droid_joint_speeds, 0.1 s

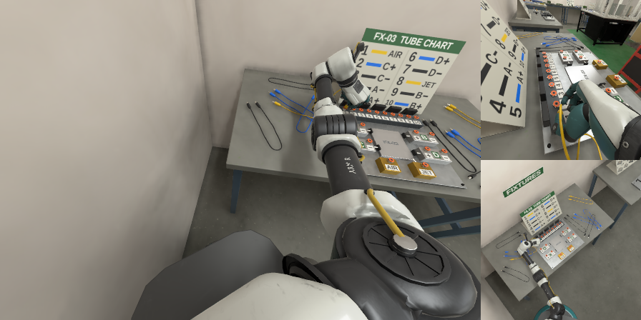R joints 70 42 30 -26 -92 126, 447 -768 72, 20 -44 -87, -91 -42 0, 10, tips 17 29 106, 18 65 107, 7 43 73, -10 40 62, -21 39 58. Torso joints 207. Base. Head -27 48. Camera 143 -42 486, 46 -30 -84, -44 -89 7

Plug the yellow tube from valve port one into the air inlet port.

[-0.27, 0.06, 0.52, 0.18, -0.31, -0.11, 0.88, -0.004, 0.014, -0.011, 0.005, -0.009, 0.005, 0.000, 0.000, 0.000, 0.000, 0.000, 0.000, 0.000, 0.000, 0.000, 0.000, 0.000, 0.000, 0.00, 0.00, 0.00]
